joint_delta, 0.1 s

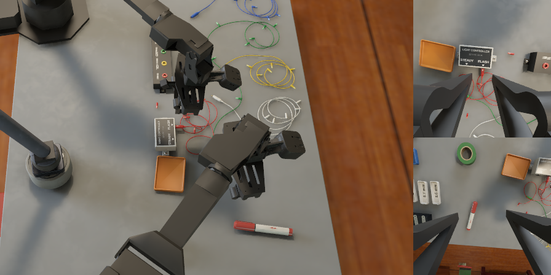R joints 41 10 79 1 93 42, 363 -204 219, -3 0 -100, 3 100 0, 66. L joints 55 34 62 9 89 46, 317 45 113, -17 -1 -99, 15 99 -4, 28. Camera 109 -601 1243, 19 43 -88, 96 -26 9

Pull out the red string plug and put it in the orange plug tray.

L501539491510484483500
